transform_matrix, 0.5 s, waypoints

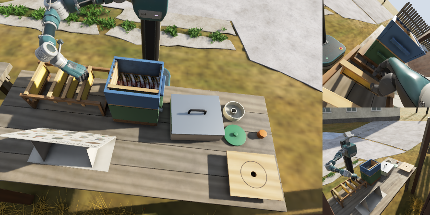R 516 -302 183, 1 0 -100, 0 100 0, 12, tips 14 27 124, 21 62 125, 7 45 62, -10 43 56, -22 42 51. Base. Camera 1139 140 1052, -50 0 -87, -9 99 5
matrix: -1.000 -0.005 0.006 0.516 -0.005 1.000 0.000 -0.302 -0.006 0.000 -1.000 0.183; gripper: 0.012; thumb: 0.014 0.027 0.124; index: 0.021 0.062 0.125; middle: 0.007 0.045 0.062; ring: -0.010 0.043 0.056; little: -0.022 0.042 0.051
base: 0.000 0.000 0.000

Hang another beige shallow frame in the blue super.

matrix: -1.000 0.003 0.004 0.515 0.003 1.000 0.001 -0.302 -0.004 0.001 -1.000 0.156; gripper: 0.014; thumb: 0.015 0.027 0.124; index: 0.016 0.067 0.125; middle: 0.006 0.044 0.075; ring: -0.010 0.040 0.066; little: -0.021 0.039 0.059
